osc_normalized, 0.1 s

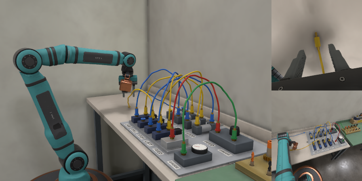R 374 220 89, 1 13 -99, 100 2 1, 50. Camera 444 -1340 453, -2 98 -21, 100 1 -2

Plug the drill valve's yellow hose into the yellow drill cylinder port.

[0.000, 0.000, 0.000, 0.000, 0.000, 0.000, 0.09]
